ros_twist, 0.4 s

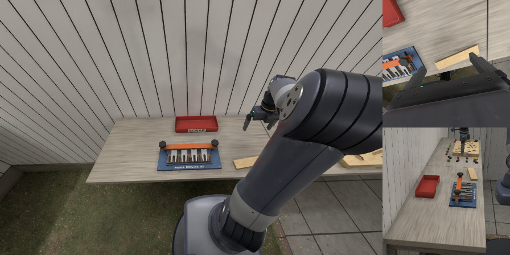R 421 -187 207, 0 0 -100, 0 -100 0, 110. Base. Camera 19 150 673, 66 -2 -75, -4 -100 0

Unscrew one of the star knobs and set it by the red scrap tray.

twist: {linear: {x: 0.002, y: 0.082, z: -0.027}, angular: {x: 0.00, y: 0.00, z: -0.10}}
gripper: {position: 0.094}
cmd_vel: {linear: {x: 0.000, y: 0.000}, angular: {z: 0.000}}
